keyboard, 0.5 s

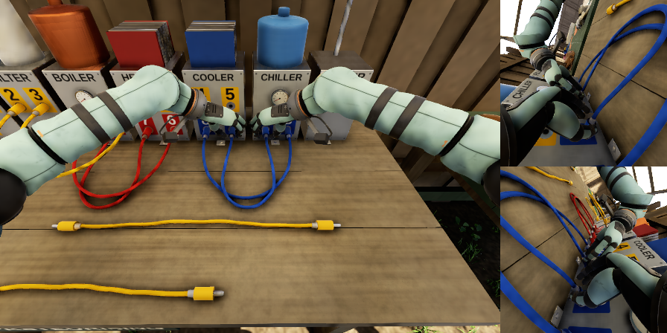R 40 338 444, -11 92 38, -99 -15 8, 22, tips 13 22 104, 18 57 105, 4 57 105. L -51 335 444, 14 90 41, -99 15 1, 22, tips 13 -22 104, 18 -57 105, 3 -57 105. Base. Head 0 27. Camera 389, 0 72 70, 100 0 0

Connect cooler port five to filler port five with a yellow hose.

R> d15 r71 s55 k1 e10 L> a51 r69 s54 k1 q16
